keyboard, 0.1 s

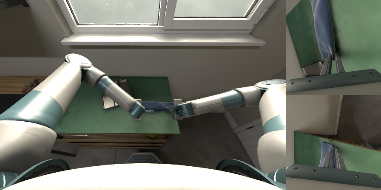R 221 660 371, 0 87 50, 0 50 -87, 13. L -31 659 368, 1 86 50, -1 50 -86, 13. Base. Head 0 52. Camera 689, 0 79 61, 100 0 0

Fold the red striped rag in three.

R> r2 s2 L> r2 s2 z6
